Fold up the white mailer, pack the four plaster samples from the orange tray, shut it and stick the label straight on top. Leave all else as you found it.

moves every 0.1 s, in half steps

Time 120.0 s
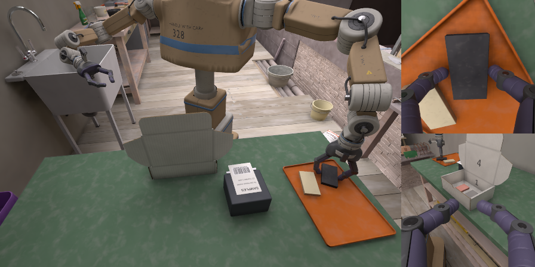C541 R403591438578525443441501419022t500480646i500519647e369569531 L607648362500600500591500458050t500534646i500467646e608545406

L499502504t500495500
Lt500495500i500504500
L499504502t500499500i500504500
L501502502t500496499i500505499
L501500502t500492498i500512498
L501490502t500488497i500517496
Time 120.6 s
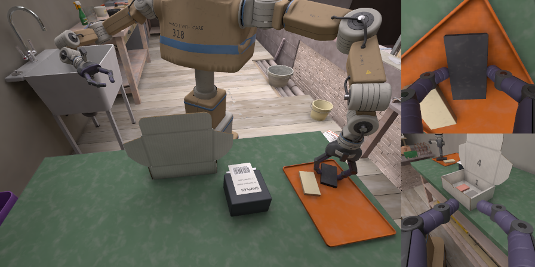C541 R403591438578525443441501419022t500480646i500519647e369569531 L606648362500600500591500458044t500531646i500470646e608545406

L501474502
L499444502t500488497
L499422502
L499442504
L499474504
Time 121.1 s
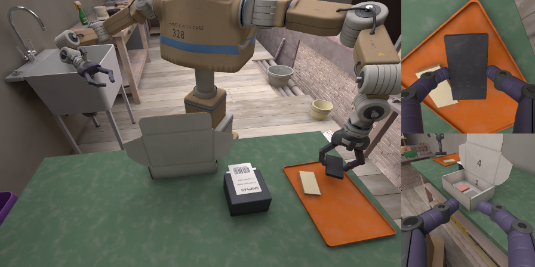C541 R403591438578525443441501419022t500480646i500519647e369569531 L607636362500600500591500458044t500530646i500470646e612542410

hold
hold
L499496502
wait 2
L501496504
hold
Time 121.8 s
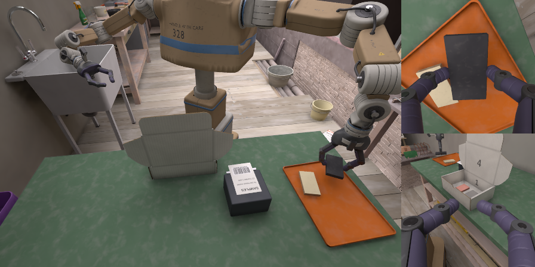C541 R403591438578525443441501419022t500480646i500519647e369569531 L607636362500600500591500458044t500530646i500470646e612542410

hold
hold
L469492512500496500500
L437488522500492500500
L404482533500488500500
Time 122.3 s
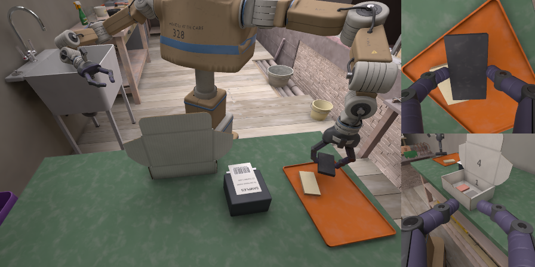C541 R403591438578525443441501419022t500480646i500519647e369569531 L598635364500600500592500461044t500530646i500470646e613542410

L387480541500488500500
L378480542500488500500
L376480544502486501500
L376480544502486501500
L376480542501486502500
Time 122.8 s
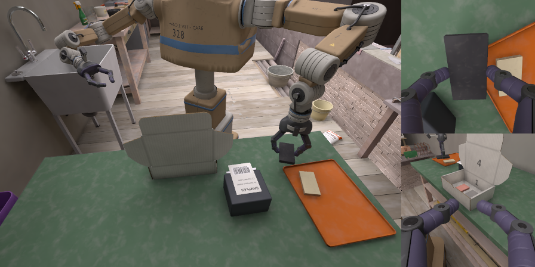C541 R403591438578525443441501419022t500480646i500519647e369569531 L566630375501600500596499473043t500530646i500470646e607541405

L374480543501486502500
L378482544502486501500e417476443
L373480545502486501500e401468442
L376478542500486500500e390462450
L375482539501486502500e383472460
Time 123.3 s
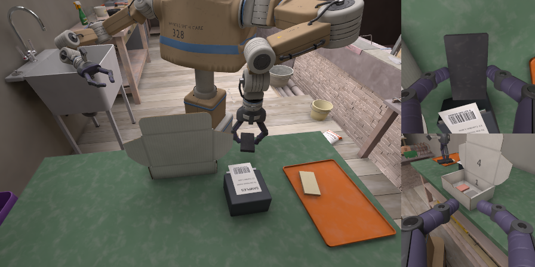C541 R403591438578525443441501419022t500480646i500519647e369568531 L534626385501600500599499484043t500530646i500470646e584535391

L372484534501486502500e373474470
L373486524502484501500e370478481
L374488514499484502500e368488495
L374492503499486502500e377498504
L371496496499488502500
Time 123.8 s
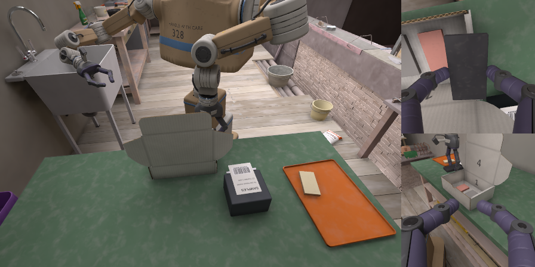C541 R403591438578525443441501419022t500480646i500519647e369569531 L500624389501600500600499498043t500530646i500470646e551530387

L371498492499488502500
L373500490499486502500
L383516491499486502500
L396542491499488502500
L439578494
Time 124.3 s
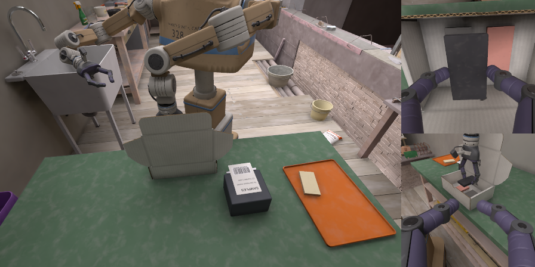C541 R402591438578525443441501419022t500480646i500519647e369569531 L469630387501600502600499509043t500530646i500470646e519537397

L478602497
L502584499
L507544498
L507514498498500501500
L506502500
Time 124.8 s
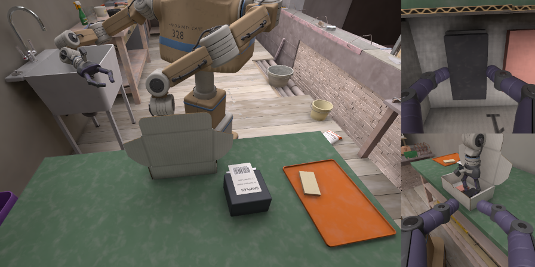C541 R403591438578525443441501419022t500480646i500519647e369569531 L468645386500600501600500509043t500530646i500470646e513549402

hold
hold
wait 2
L506498502
L508498502
hold
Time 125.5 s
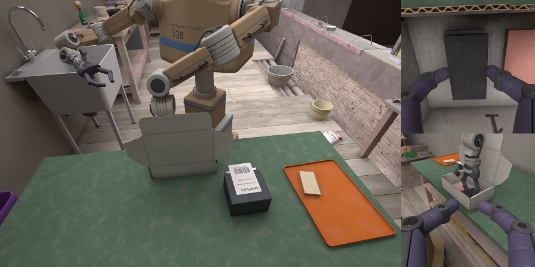C541 R402591438578525443441501419022t500480646i500519647e369569531 L468645386500600500600500509043t500530646i500470646e514549401

L506496502
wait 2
L506498502t500493499i500511498
Lt500498500i500503500
Lt500501500i500499500
L504486501t500503500i500496500
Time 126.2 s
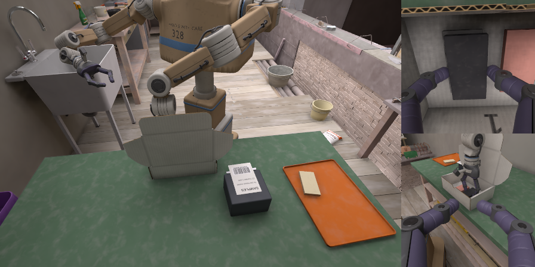C541 R402591438578525443441501419022t500480646i500519647e369569531 L469645386500600500600500509047t500532646i500468646e514549401

L504440501t500504500
L512398502t500500499i500500499
L546398506500502500500t500504500i500496500
L585428509500504500500t500504500e586434453
L616458510500506500500e603444456
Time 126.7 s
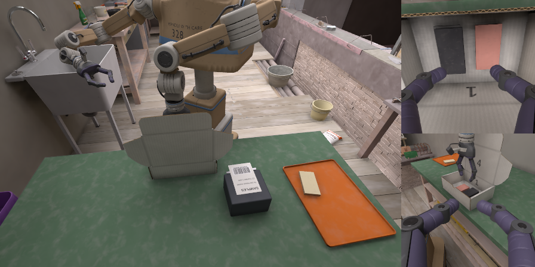C541 R402591438578525443441501419022t500480646i500519647e369569531 L479625387499600499600501507057t500537646i500464646e526535393

L632482513502506499500
L640494514502506499500
L637494509502506499500
L638494500501506498500
L636496487501508498500e625494503
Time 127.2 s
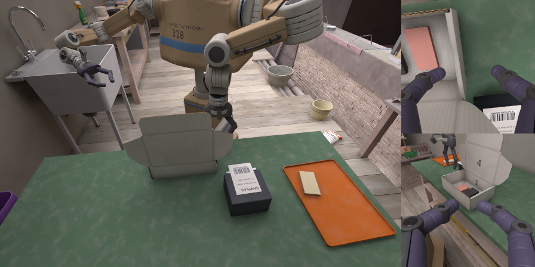C541 R403591438578525443441501419022t500480646i500519647e369569531 L514624388499600499600501502058t500538646i500463646e559531387

L630496471502508499500e617494515
L627496460502506499500
L625496448501506498500
L620496443499506498500
L617498440501506498500
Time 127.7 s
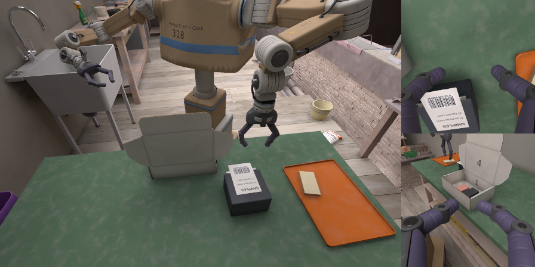C541 R403591438578525443441501419022t500480646i500519647e369569531 L546624376500600500600500496058t500538646i500463646e589531393

L617496440501506498500
L619496438498506499500
L617496438498506499500
L617496438499508498500
L612502440499508498500
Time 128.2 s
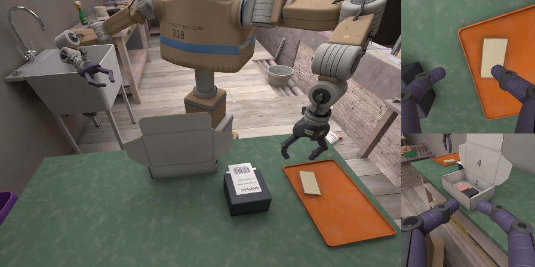C541 R403591438578525443441501419022t500480646i500519647e369569531 L577623360499600501599501490058t500538646i500463646e603535401

L585538455
L555572471497502497500
L526558485497502497500
hold
hold
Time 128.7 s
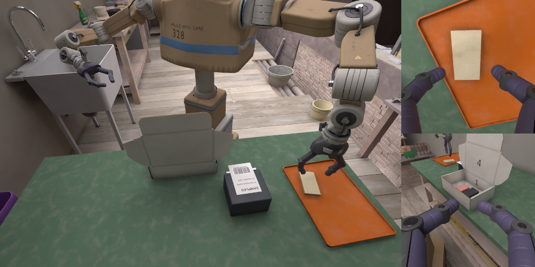C541 R403591438578525443441501419022t500480646i500519647e369569531 L587634354500600501599500488058t500538646i500463646e601539400

L498496501
hold
L499506502t500501500i500499500
L495548503500502500500
L495586503500506500500t500495500i500505500
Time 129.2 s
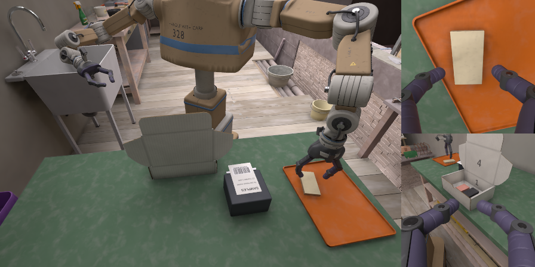C541 R403591438578525443441501419022t500480646i500519647e369569531 L586641354500600501599500487059t500538646i500463646e600541399

L497570503t500495500i500505500
L499534502t500495500
L499508502t500495500i500505500
L501502504
L501504504t500495500
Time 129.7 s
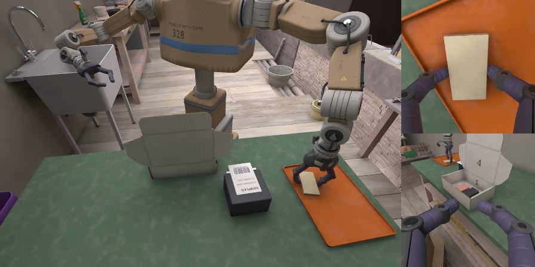C541 R403591438578525443441501419022t500480646i500519647e369569531 L586648354500600500599500485047t500532646i500468646e597545397

L501506502t500500501i500504500
L501504502t500497500
L501502502t500493498i500510498
L501492502t500488497i500516497
L503476503
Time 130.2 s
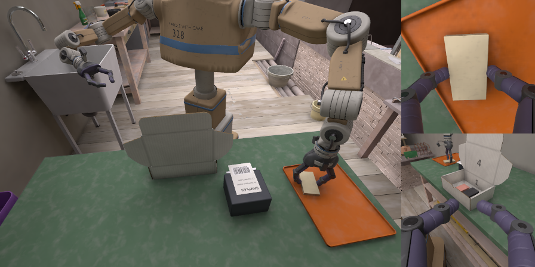C541 R403591438578525443441501419022t500480646i500519647e369569531 L586647354500600500599500485044t500530646i500470646e597545397

L501444502t500488498i500516497
L499422502i500516496
L499442504
L499474504t500489497
hold
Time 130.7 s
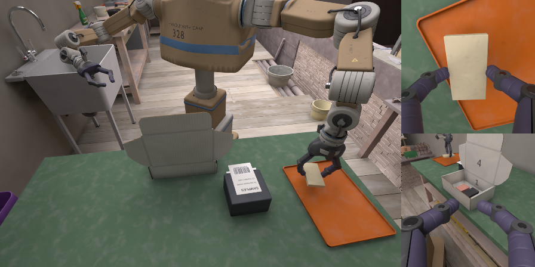C541 R403591438578525443441501419022t500480646i500519647e369569531 L586636354500600500599500485043t500530646i500470646e601540400

hold
L501496502
hold
L499496504
L497496503
hold
